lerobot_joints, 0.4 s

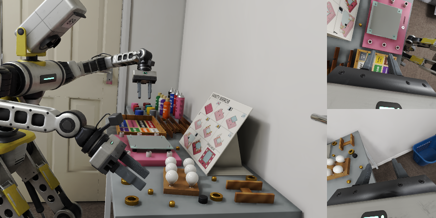R joints 82 74 -87 84 -99 29 8, 610 -451 129, 83 9 -56, 11 -99 0, 58. L joints 122 76 -107 102 -61 81 -41, 428 304 210, 18 -44 -88, -93 -37 0, 36. Torso joints 310. Base. Camera 763 -1142 430, -16 97 -18, 98 18 8
{"right_j1.pos": 81.6, "right_j2.pos": 73.6, "right_j3.pos": -86.6, "right_j4.pos": 84.0, "right_j5.pos": -98.7, "right_j6.pos": 29.2, "right_j7.pos": 8.3, "right_grip.pos": 52, "left_j1.pos": 121.9, "left_j2.pos": 75.5, "left_j3.pos": -106.7, "left_j4.pos": 102.3, "left_j5.pos": -60.6, "left_j6.pos": 80.7, "left_j7.pos": -40.7, "left_grip.pos": 33, "t1.pos": 310.2, "forward.pos": 0.0, "left.pos": 0.0, "turn_left.pos": 0.0}

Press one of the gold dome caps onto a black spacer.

{"right_j1.pos": 83.7, "right_j2.pos": 59.7, "right_j3.pos": -87.8, "right_j4.pos": 77.3, "right_j5.pos": -103.6, "right_j6.pos": 43.6, "right_j7.pos": 16.3, "right_grip.pos": 32, "left_j1.pos": 121.9, "left_j2.pos": 75.5, "left_j3.pos": -106.7, "left_j4.pos": 102.3, "left_j5.pos": -60.6, "left_j6.pos": 80.7, "left_j7.pos": -40.7, "left_grip.pos": 33, "t1.pos": 310.2, "forward.pos": 0.0, "left.pos": 0.0, "turn_left.pos": 0.0}
